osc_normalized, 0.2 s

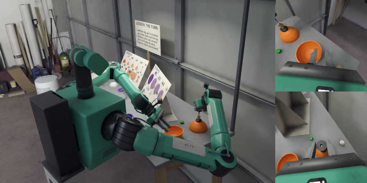R 678 -186 144, 36 60 -71, 86 -51 0, 34. L 441 -143 104, 32 -65 -69, -94 -33 -12, 26. Base. Camera -428 -896 871, 60 68 -42, 73 -68 -7

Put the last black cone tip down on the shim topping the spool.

[-0.001, 0.000, -0.009, 0.000, 0.000, 0.000, 0.53, 0.000, 0.000, 0.000, 0.000, 0.000, 0.000, 0.53, 0.000, 0.000, 0.000]
